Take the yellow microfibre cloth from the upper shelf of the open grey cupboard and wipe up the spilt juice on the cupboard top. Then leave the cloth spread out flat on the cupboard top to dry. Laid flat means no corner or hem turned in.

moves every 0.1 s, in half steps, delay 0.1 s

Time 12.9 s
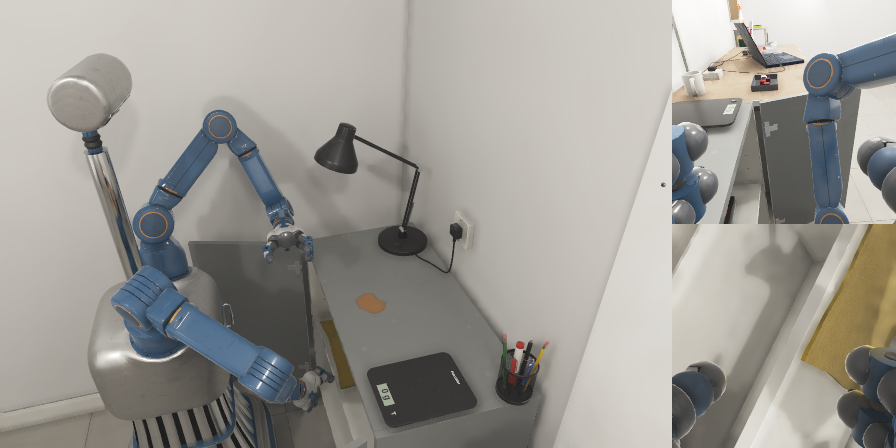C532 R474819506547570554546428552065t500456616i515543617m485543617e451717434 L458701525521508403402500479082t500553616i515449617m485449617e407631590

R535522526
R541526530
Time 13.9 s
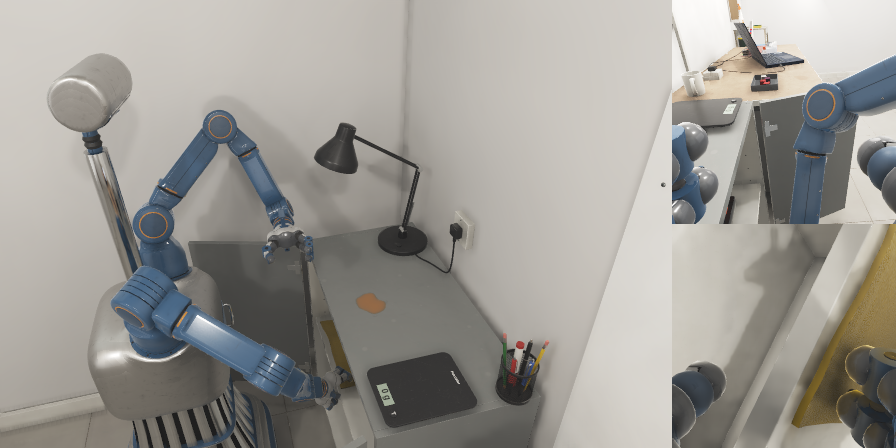C532 R488833517547570554546428552065t500456616i515543617m485543617e449730449 L458701525521508403402500479082t500553616i515449617m485449617e407631590

R502508506
hold
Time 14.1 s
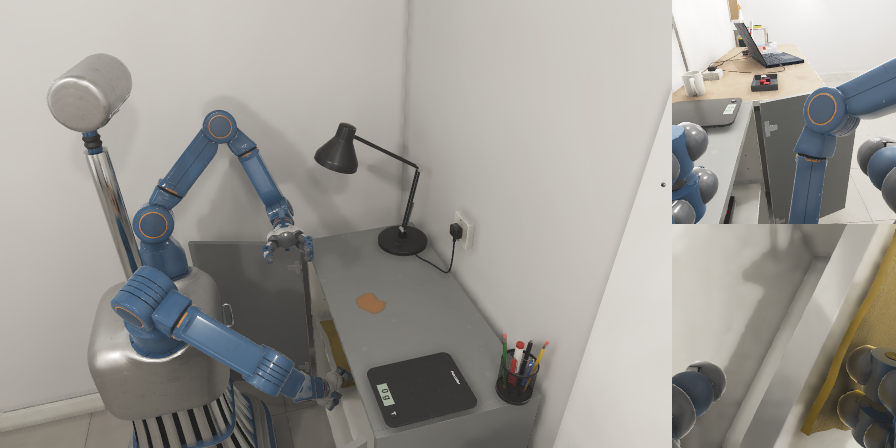C532 R489834518548569554546428552066t500456616i515544617m485544617e448731449 L458701525521508403402500479082t500553616i515449617m485449617e407631590

hold
Ri500498500m500498500
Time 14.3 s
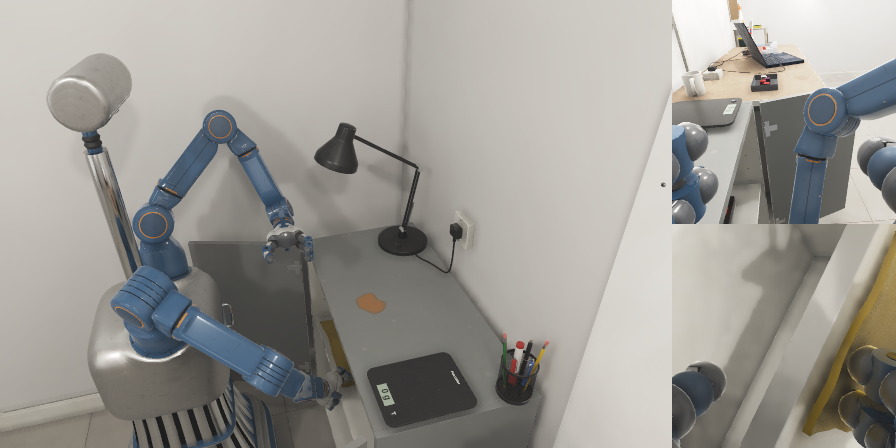C532 R489834518548569554546428552066t500456616i515544617m485544617e448731449 L458701525521508403402500479082t500553616i515449617m485449617e407631590

R499502498
R493502490
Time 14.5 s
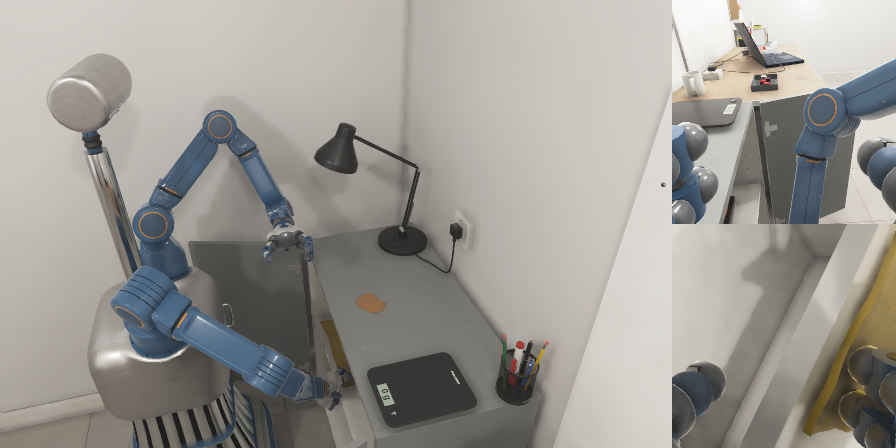C532 R489834518548569554546428552066t500456616i515544617m485544617e448731449 L458701525521508403402500479082t500553616i515449617m485449617e407631590

R487502479
R482502473i500497500m500497500
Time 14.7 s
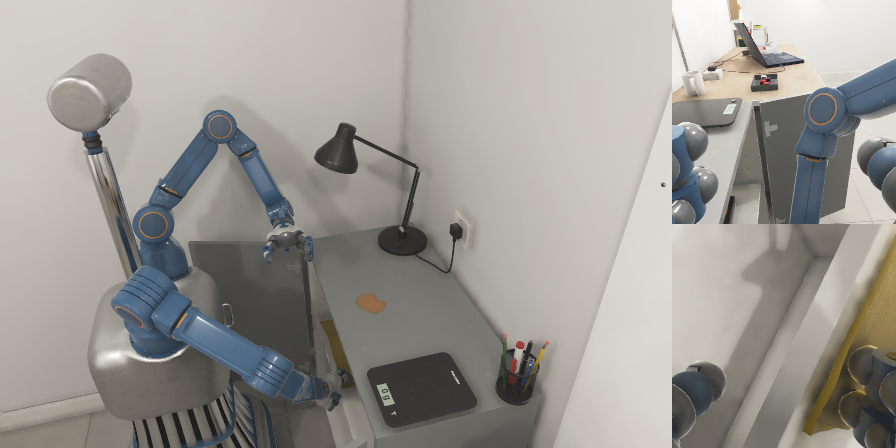C532 R488834516548569554546428552066t500456616i515545617m485545617e448731447 L458701525521508403402500479082t500553616i515449617m485449617e407631590

R483502470
R482502468i500496500
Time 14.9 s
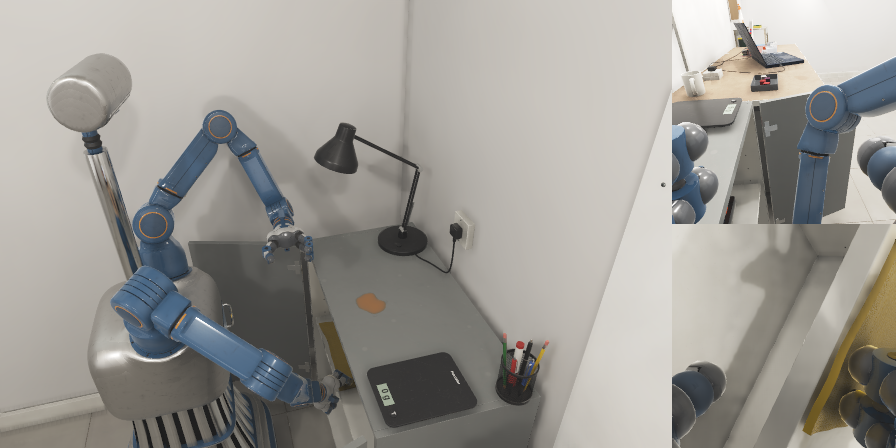C532 R486834513548569554546428552066t500456616i515545617m485545617e447730445 L458701525521508403402500479082t500553616i515449617m485449617e407631590

R480502469m500496500
R482502473
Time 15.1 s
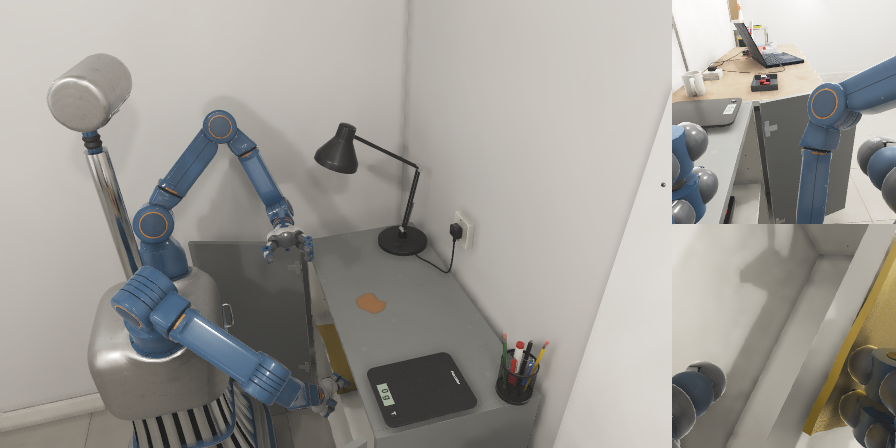C532 R484834510548569554546428552066t500456616i515544617m485544617e447730442 L458701525521508403402500479082t500553616i515449617m485449617e407631590

R486502478i500496500
R492502486i500496500m500496500
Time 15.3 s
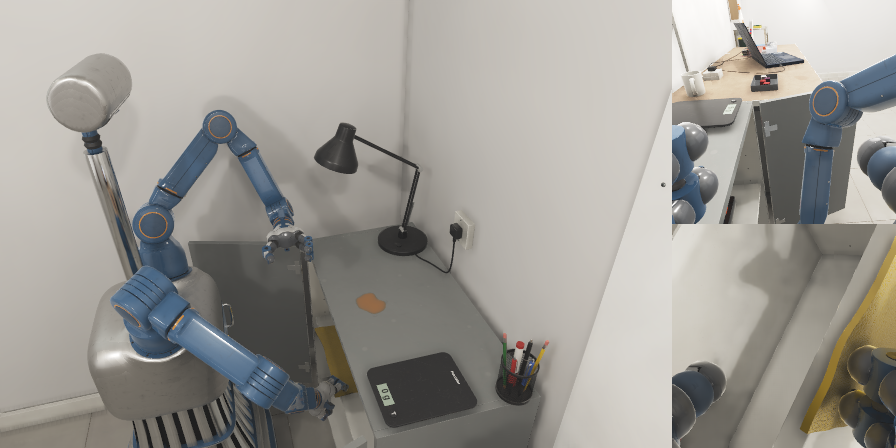C532 R483834508548569554546428552066t500456616i515544617m485544617e446730439 L458701525521508403402500479082t500553616i515449617m485449617e407631590

R496500495m500495500
R499492498i500496500
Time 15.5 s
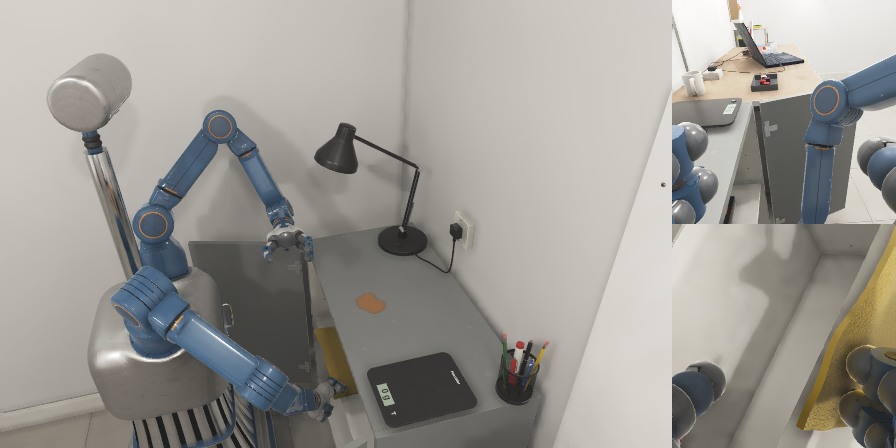C532 R482834507548569554546428552065t500456616i515543618m485544617e446730439 L458701525521508403402500479082t500553616i515449617m485449617e407631590

R499484498
R499486498i500499500
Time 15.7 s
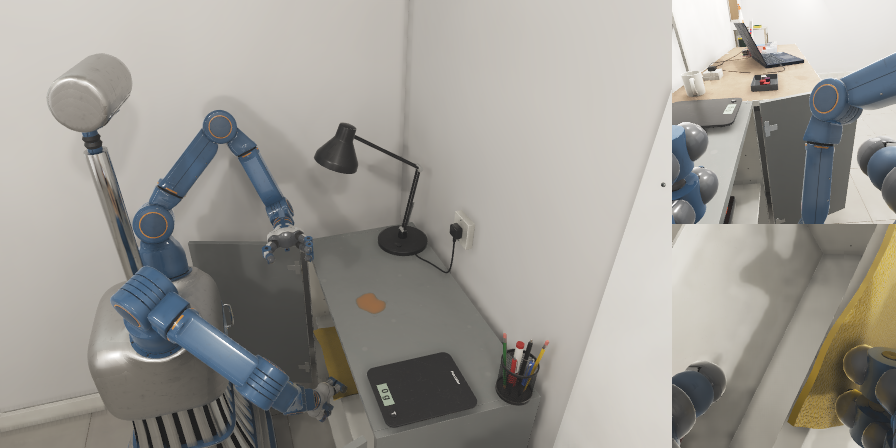C532 R482832507548569554546428552063t500456616i515541618m485541618e447728439 L458701525521508403402500479082t500553616i515449617m485449617e407631590

Ri500502500m500501500
R498500501m500503500
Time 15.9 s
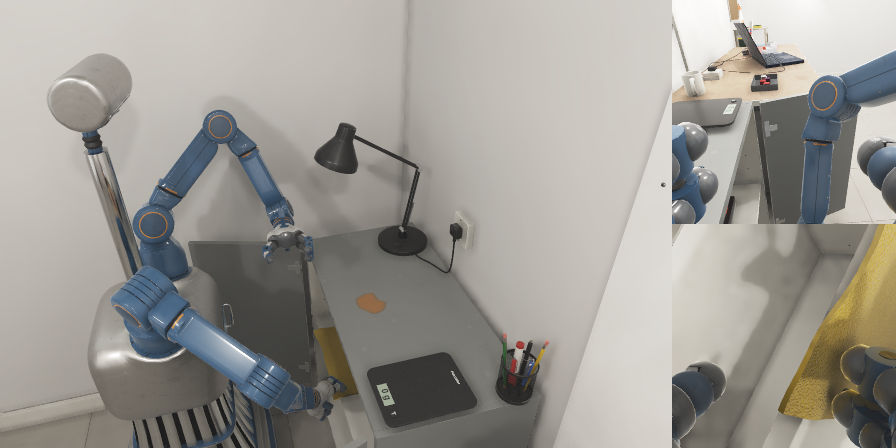C532 R482831507548570554546428552062t500456616i515541618m485540617e447727439 L458701525521508403402500479082t500553616i515449617m485449617e407631590

hold
Rt500503500i500497500m500497500
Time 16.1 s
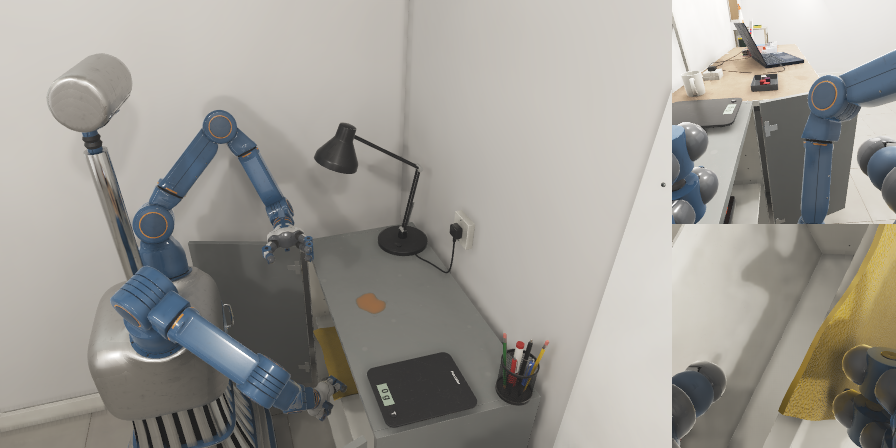C532 R482831507547570554546428552064t500456616i515542618m485542617e447727439 L458701525521508403402500479082t500553616i515449617m485449617e407631590

R502496504t500505500i500495500m500495500
R505494507
